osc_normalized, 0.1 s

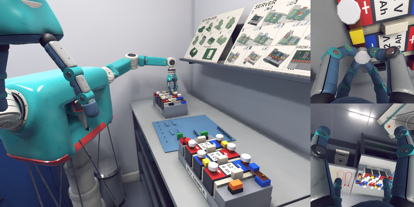R 389 -417 1275, -1 0 -100, 0 100 0, 126, tips 0 -73 123, 72 0 123, 0 72 123, -72 0 123. L 341 729 987, 0 1 -100, -45 -89 -1, 19, tips 0 20 122, 19 0 122, 0 -12 122, -12 0 122. Base. Camera 587 -578 1341, -27 91 -32, 96 26 -7

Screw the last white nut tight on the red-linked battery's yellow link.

[0.000, 0.000, 0.000, 0.000, 0.000, 0.000, -1.00, 0.000, 0.000, 0.000, 0.000, 0.000, 0.000, 0.000, 0.000, 0.000, 0.000, 0.000, 0.000, -0.002, -0.002, 0.000, -0.001, -0.004, -0.243, 0.93, 0.000, 0.000, 0.000, 0.000, 0.000, 0.000, 0.000, 0.000, 0.000, 0.000, 0.000, 0.000, 0.000, 0.000, 0.000]
